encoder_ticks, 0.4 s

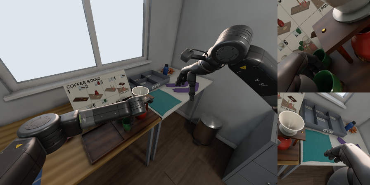R joints 97 57 -55 112 -105 101 -132, 473 -268 1114, 0 0 -100, 100 0 0, 96, tips 15 -12 123, 21 106 124, 4 106 125, -13 107 122, -28 104 102. L joints 86 6 -87 84 45 -100 104, 544 -15 872, 0 -1 -100, -86 -51 1, 50, tips 14 -14 124, 21 -79 125, 4 -80 126, -12 -73 121, -28 -75 109. Torso joints 244. Base. Camera 127 -15 1352, 82 -13 -55, -14 -99 1
3152,2694,1423,3317,850,3197,541,96,15,-12,123,21,106,124,4,106,125,-13,107,122,-28,104,102,3022,2119,1054,2999,2561,905,3232,50,14,-14,124,21,-79,125,4,-80,126,-12,-73,121,-28,-75,109,244,0,0,2048

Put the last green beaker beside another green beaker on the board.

3152,2694,1423,3317,850,3197,542,96,15,-12,123,21,106,124,4,106,125,-13,107,122,-28,104,102,3012,2119,1049,2997,2553,911,3236,35,15,-28,122,20,-70,124,4,-73,125,-12,-73,121,-28,-75,109,244,0,0,2048
